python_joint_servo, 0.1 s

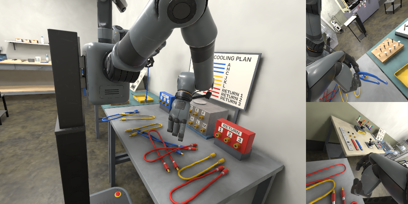R joints -6 127 -12 134 -76 89 -4, 243 -358 996, 0 0 -100, -77 -64 1, 13, tips 17 26 108, 26 67 109, 6 44 75, -13 40 67. L joints 127 81 -135 76 -55 115 0, 468 399 1173, 8 0 -100, 100 -5 8, 0, tips 17 -36 108, 24 -52 109, 6 -45 63, -14 -43 56. Torso joints 686. Base. Camera -91 -737 1279, 46 83 -30, 88 -46 8
right.servo_j([-0.107, 2.216, -0.218, 2.344, -1.321, 1.560, -0.077])
right.gripper.move(0.013)
right.move_thumb(0.017, 0.026, 0.108)
right.move_index(0.026, 0.067, 0.109)
right.move_middle(0.006, 0.044, 0.075)
right.move_ring(-0.013, 0.040, 0.067)
left.servo_j([2.223, 1.408, -2.364, 1.322, -0.958, 2.001, -0.008])
left.gripper.move(0.000)
left.move_thumb(0.017, -0.036, 0.108)
left.move_index(0.024, -0.052, 0.109)
left.move_middle(0.006, -0.045, 0.063)
left.move_ring(-0.014, -0.043, 0.056)
torso.move(0.686)
base.move(0.000, 0.000, 0.000)

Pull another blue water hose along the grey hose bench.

right.move_thumb(0.018, 0.026, 0.107)
right.move_middle(0.006, 0.043, 0.075)
right.move_ring(-0.013, 0.041, 0.067)
left.servo_j([2.209, 1.429, -2.344, 1.313, -0.965, 1.997, 0.016])
left.move_thumb(0.020, -0.056, 0.096)
left.move_index(0.023, -0.033, 0.094)
left.move_ring(-0.013, -0.043, 0.056)
